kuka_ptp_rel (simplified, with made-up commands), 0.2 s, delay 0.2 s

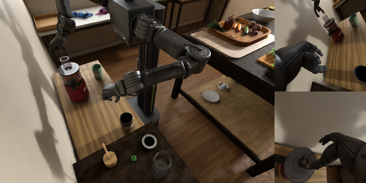R joints 127 16 -132 114 76 -65 120, 505 -74 378, 0 0 -100, 92 -38 0, 73, tips 13 -3 105, 20 82 105, 5 82 105, -8 34 56, -18 33 50. L joints 107 106 -108 112 122 -62 -57, 373 400 369, 8 -12 -99, -56 81 -14, 21, tips 12 -16 104, 17 -61 105, 4 -38 98, -8 -34 55, -18 -33 50. Torso joints 835. Base. Camera 501 835 887, -35 -58 -73, -86 51 0

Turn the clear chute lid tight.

R: PTP_REL {A1 -0.81, A2 3.29, A3 1.09, A4 1.62, A5 -2.75, A6 2.75, A7 -6.96}
R: GRIP(72.4)
L: PTP_REL {A1 0.07, A2 0.08, A3 0.14, A4 -0.07, A5 0.08, A6 -0.23, A7 -0.02}
L: GRIP(20.3)
SET_torso({t1 -1.1})
